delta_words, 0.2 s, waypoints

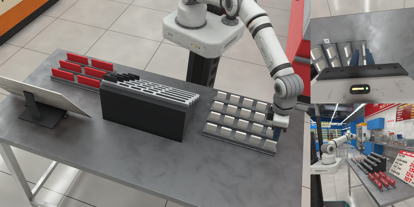R 465 867 738, 11 99 -5, -35 -1 -94, 20. Base. Camera 957, 2 70 71, 100 -3 0

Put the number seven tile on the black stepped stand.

R left 5 down 7 near 1 B500500500
